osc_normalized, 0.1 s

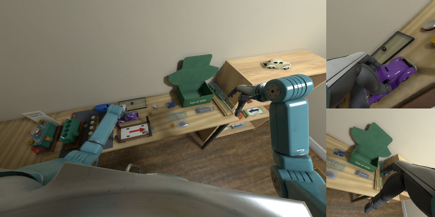R 473 -276 1112, 0 0 -100, 100 0 0, 96, tips 15 -12 123, 21 106 124, 4 106 125. L 502 344 837, 0 0 -100, -91 -42 0, 44, tips 15 -13 124, 21 -73 125, 4 -71 125. Base. Head 8 53. Camera 100 10 1511, 60 8 -80, 14 -99 0

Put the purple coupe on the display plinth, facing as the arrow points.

[0.000, 0.000, 0.000, 0.000, 0.000, 0.000, -1.00, 0.000, 0.000, 0.000, 0.000, 0.000, 0.000, 0.000, 0.000, 0.000, 0.001, 0.000, 0.065, 0.000, 0.000, 0.000, 0.39, 0.000, 0.000, 0.000, 0.000, 0.000, 0.000, 0.000, 0.000, 0.000, 0.000, 0.000, 0.000, 0.000, 0.000]
